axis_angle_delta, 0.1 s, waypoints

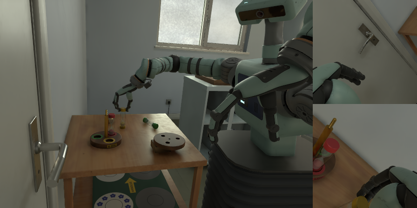R 571 -154 90, 0 -1 -100, 100 -2 0, 19, tips 13 23 105, 18 54 105, 4 55 106. L 355 434 253, 0 0 -100, -100 0 0, 81, tips 13 10 103, 18 -89 104, 3 -90 105. Base. Camera 526 727 384, -10 -95 -29, -99 9 8

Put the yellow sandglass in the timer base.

right position: 0.0 0.0 0.1; rotation: 0.29 -0.40 -0.87 0.3; gripper: 0.3; thumb: 0.1 1.5 -0.5; index: -0.1 -0.8 -0.3; middle: 0.0 -0.4 -0.2
left position: 0.0 -0.1 0.0; rotation: 0.68 -0.73 -0.03 0.1
base: 0.0 0.0 0.0
